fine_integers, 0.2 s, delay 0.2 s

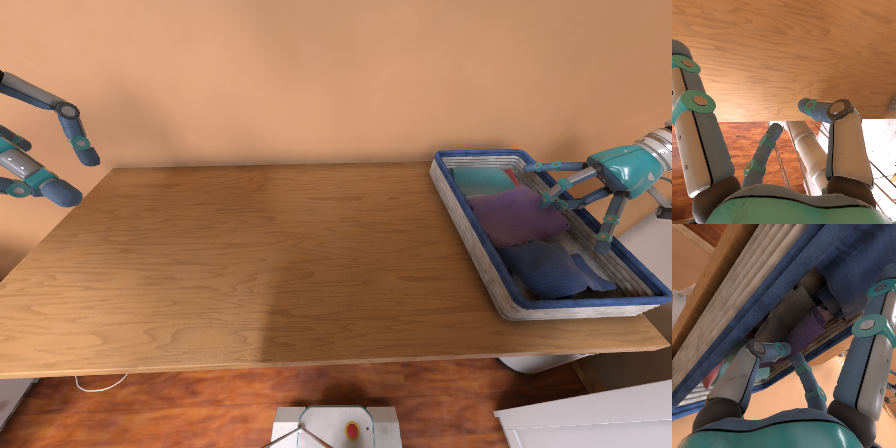R 463 -381 56, 0 61 -79, -4 79 61, 1, tips 0 1 118, 98 0 106, 0 16 122, -98 0 106. L 346 274 211, 11 -22 -97, 81 -55 21, 28, tips 0 29 123, 98 0 107, 0 -12 123, -99 0 106. Base. Head 0 48. Camera 155 0 354, 67 0 -74, 0 -100 0
46324,-38144,5596,-545,29661,10100,142,0,105,11849,9843,0,10645,0,1587,12241,-9835,0,10609,34601,27352,21098,25670,13345,-108,2757,0,2942,12309,9827,0,10661,0,-1156,12288,-9893,0,10595,0,0,0,5,8382

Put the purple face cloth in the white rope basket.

46323,-38128,5604,-543,29657,10113,1511,0,32,11909,10001,0,10475,0,2817,12306,-9833,0,10583,34617,27351,21113,25669,13346,-109,2793,0,2951,12308,9867,0,10649,0,-1143,12279,-9928,0,10559,-11,0,-4,23,8378
